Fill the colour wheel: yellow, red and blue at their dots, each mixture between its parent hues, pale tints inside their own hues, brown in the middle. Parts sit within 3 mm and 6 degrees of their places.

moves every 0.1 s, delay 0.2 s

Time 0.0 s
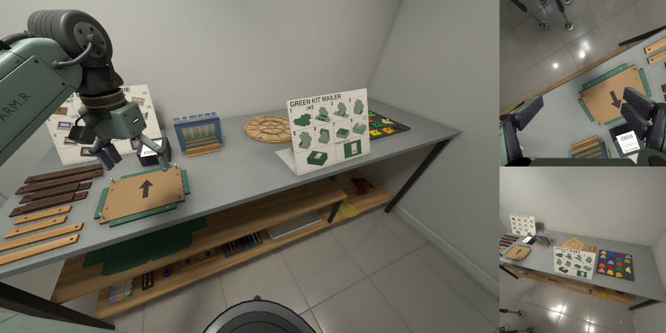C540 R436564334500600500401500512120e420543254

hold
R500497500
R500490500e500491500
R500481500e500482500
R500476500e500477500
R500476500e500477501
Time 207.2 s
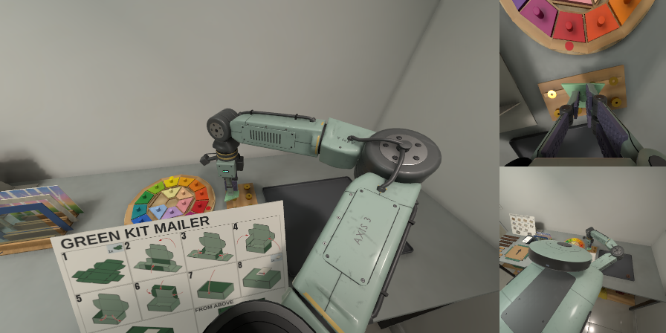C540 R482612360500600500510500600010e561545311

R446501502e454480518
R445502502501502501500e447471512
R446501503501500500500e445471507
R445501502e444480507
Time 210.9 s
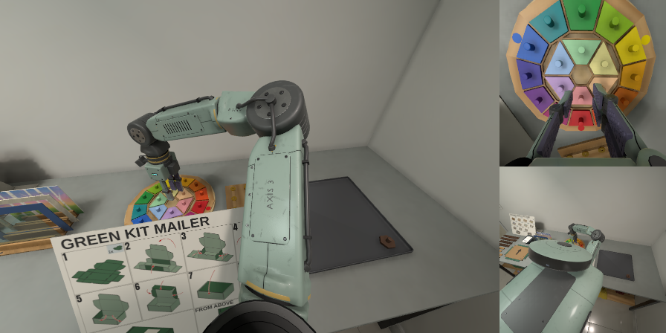C540 R437615359500600501518499598034e518531326

R557499492e560531489
R558499492e556528483
R558500492499502500500
R557500491499503500500
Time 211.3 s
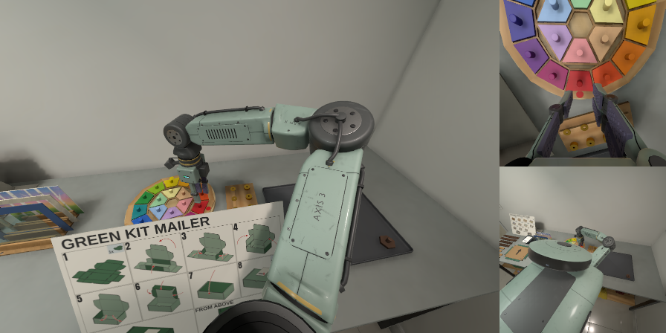C540 R461614356500600501517499599034e543539321

R558500491499503499500
R558500492500502499500e537501461
R558500492500502499500e534501459
R556500492499503500500e531503459
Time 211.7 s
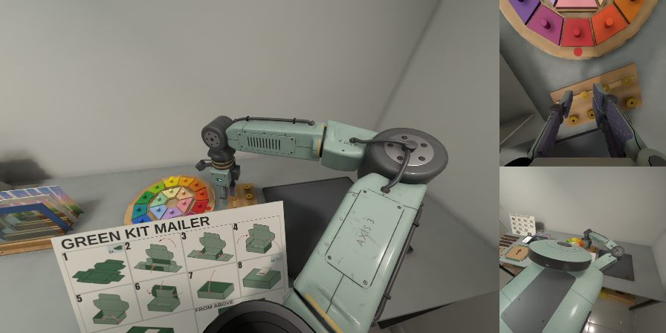C540 R485614352499600500520500598034e564544308

R558501492499503500500
R557501491500503499500
R557501491500502499500
R557500489499502499500e518505457
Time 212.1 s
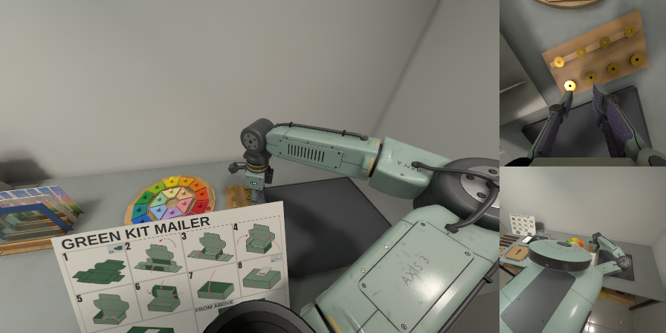C540 R510614349499600500523500597034e578546290

R557501487499503499500e515504456
R557501485500503499500e512504456
R556501485500503500500e511507457
R555501485e508508461
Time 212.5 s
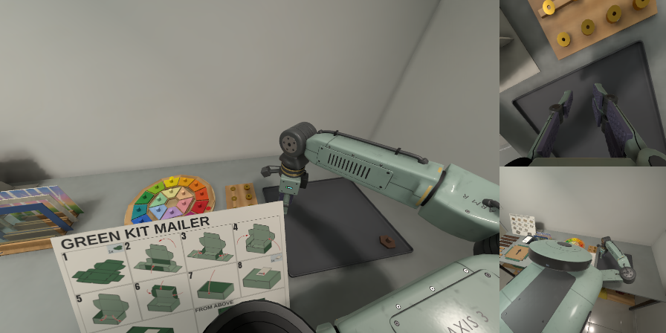C540 R534614344500600500527500596034e586549271

R556502485500503499500e506509462
R556502485500503499500e503507466
R557502485e502507469
R555502484499502500500e501506473
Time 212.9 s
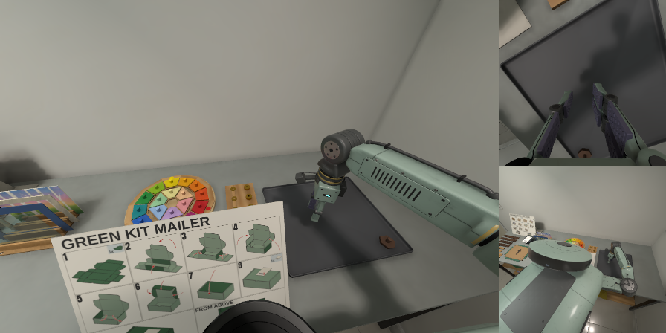C540 R557615338499600500530500595034e590552253

R556503484500503500500e500507476
R555503485500503499500e500507480
R556503485500503499500e500507484
R556503485500503499500e500507488
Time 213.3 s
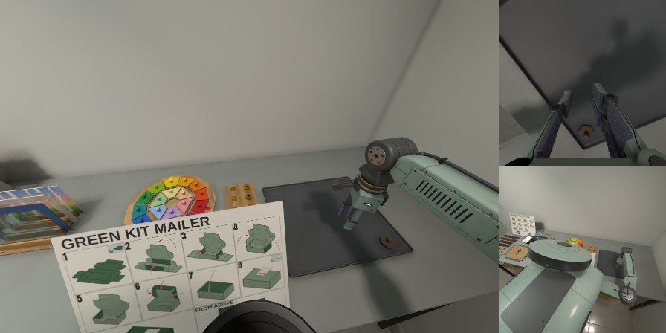C540 R581616331499600500534500594034e591555241

R553506485e500507491
R540510489500502499500e501508496
R527513493e501507498
R513509497
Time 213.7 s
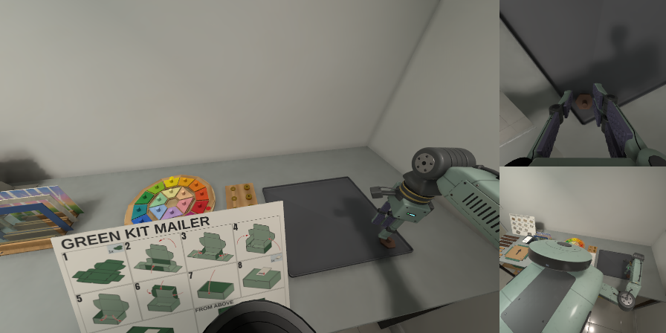C540 R604617325499600500537500593034e591559235

hold
hold
hold
R500507501
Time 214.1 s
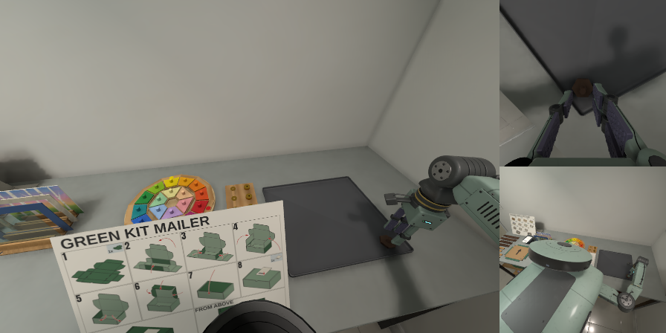C540 R611621323500600500539500592034e591561234

R500514501
R499515501
R499512500500500500466
R500507500
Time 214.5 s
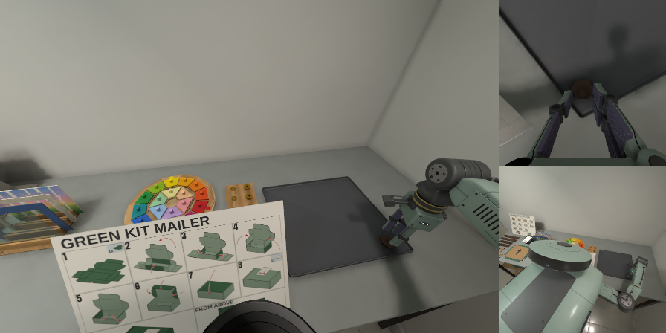C540 R611623323500600500539500592034e591562235

R500505500
hold
R500501500
hold
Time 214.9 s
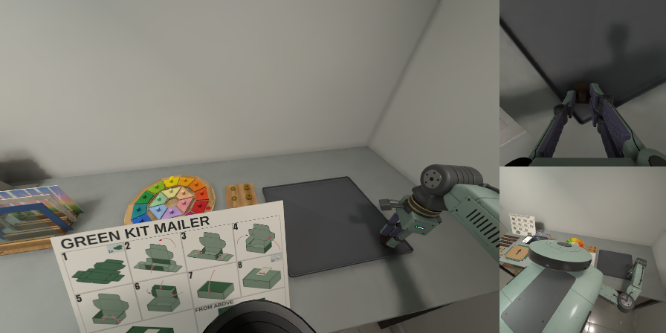C540 R611627323500600500539500592020e592564235

hold
R500486500
R497473501500499500500e498485502
R485466504e497480503
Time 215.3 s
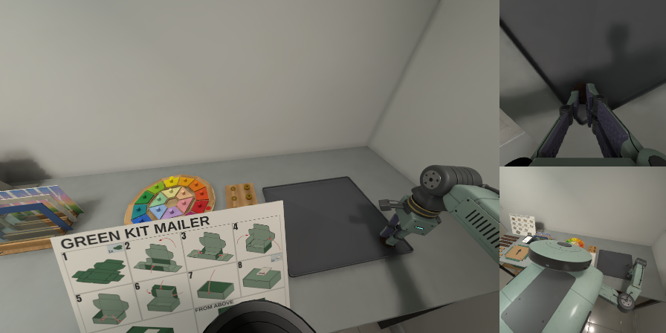C540 R611627323500600500539500592011e592564235

R471469508500498500500e497482504
R457479512500497500500e498487507
R450491514e499490511
R446498515499498501500e500492514
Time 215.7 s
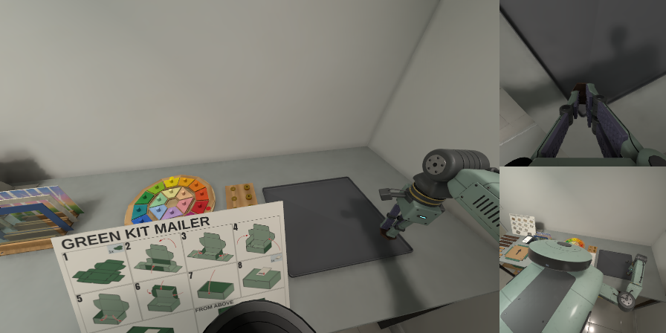C540 R607617324500600500538500593011e591558235

R445499515500497501500e500493517
R445499515e500494519
R447498515500498501500e500494522
R447498515500497501500e499493526
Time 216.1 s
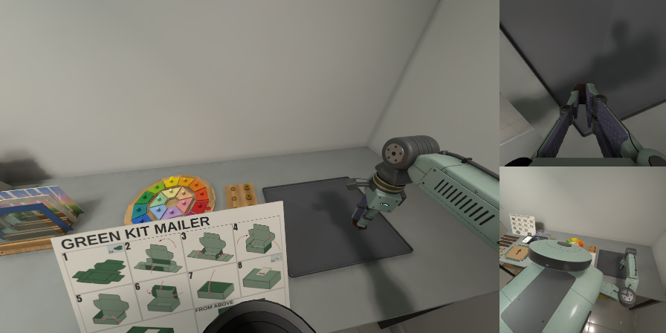C540 R583613331500600500534500594011e590554241

R446499515500497500500
R447500515500498500500
R447499515500498501500
R447499515500498501500e493492536
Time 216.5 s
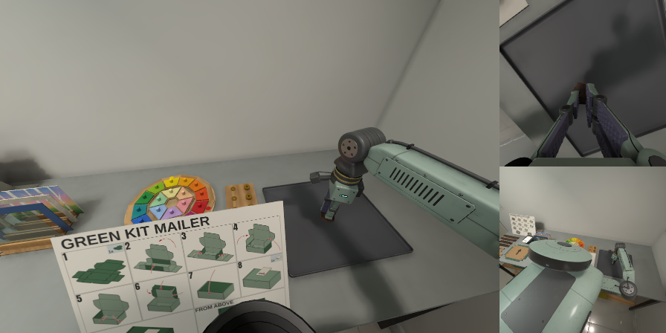C540 R561612337501600500530500595011e590551251

R445499515500497501500e490490539
R446500514500497500500
R446500513501498500500
R446501511501498501500
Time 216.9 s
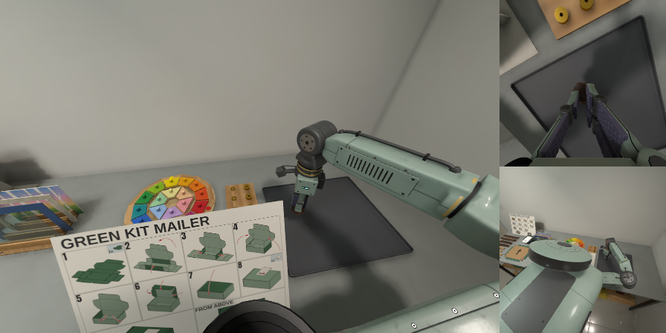C540 R538612343500600499527500596011e587547267

R445500509500497501500e481493540
R446500508e477491540
R446500508500498500500e475493540
R445501508501497501500e475506543
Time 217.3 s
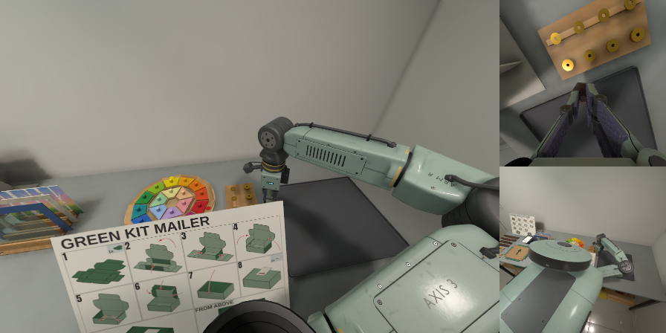C540 R515612348500600500523500597011e580545285

R446501508e473514544
R445502508500498501500
R446502508500497500500
R445502508
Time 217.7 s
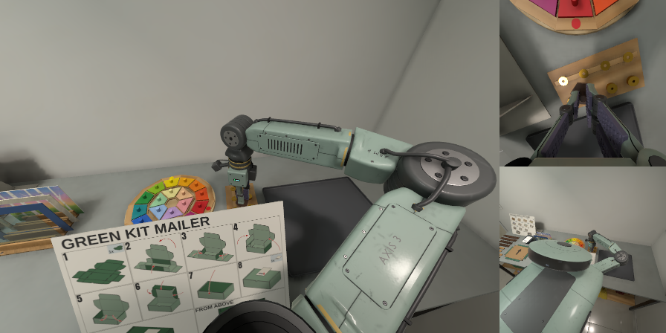C540 R492612351500600500520500598011e568546304

R445501508501498501500e457496531
R445502508e452481523
R445502507e445467515
R445502507e440462509
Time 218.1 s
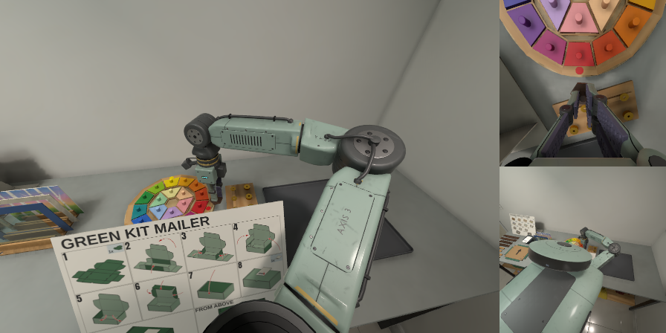C540 R469613355501600500517500599011e552546319

R445502508500501501500e440470506
R446502509500500501500e445487509
R449504508501498501500e452503512
R461508506501497500500e465509511
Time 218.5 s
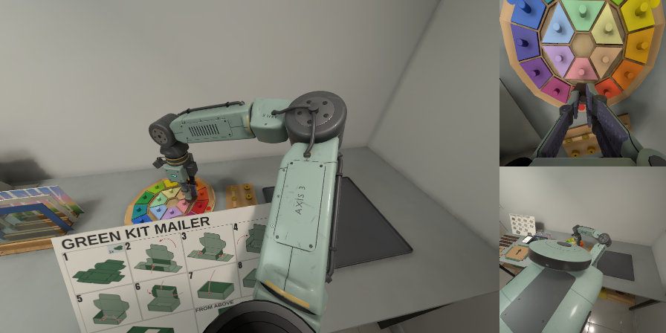C540 R446614358500600499517501599011e527533325

R473511504
R487508503500499501500
R496503501
hold
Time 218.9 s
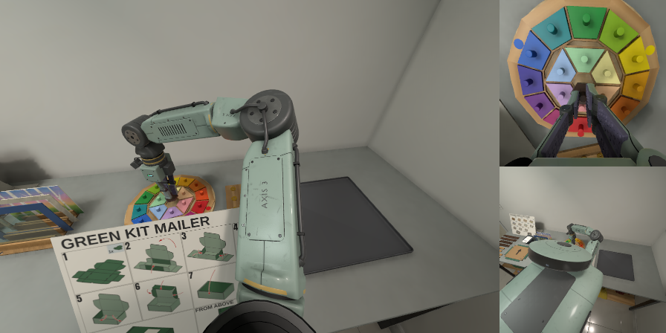C540 R429617360501600500514500599011e510536329

hold
R501510500
R501519500500499500500e497503502
R500520499e496501501
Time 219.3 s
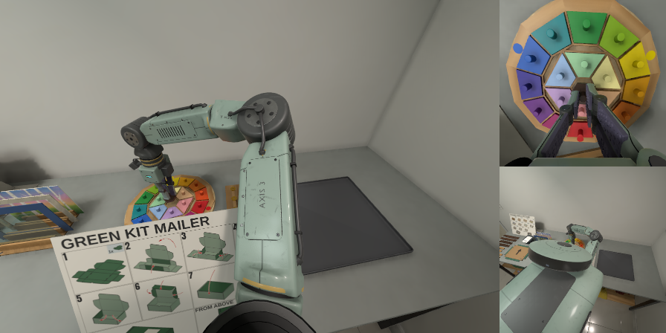C540 R427618360500600500514500599011e510537330

R500513500e496500500
R501506500
R500502500
hold
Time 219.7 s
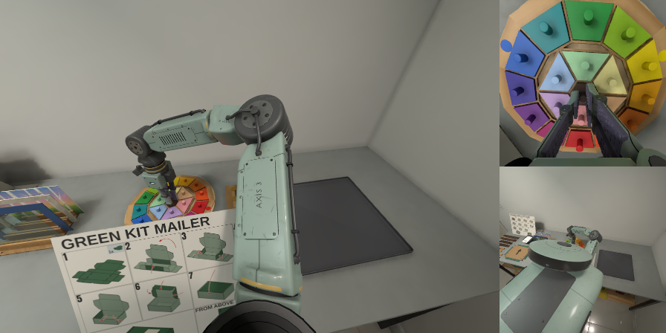C540 R427625360500600500513500599011e509538330

hold
hold
R500500500500500500510
hold
hold
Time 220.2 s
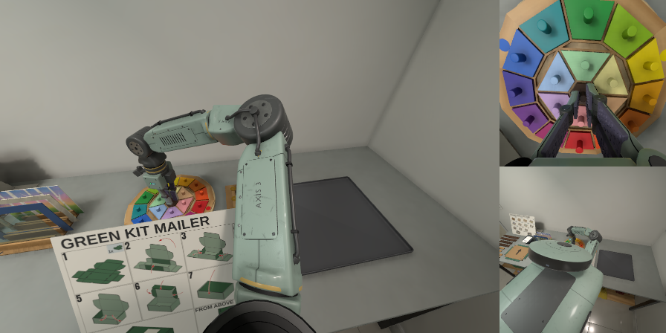C540 R427625360500600500513500599011e509538330

hold
R500498500500500500513
R501487500500502500500
R503474500500503500500e503484492
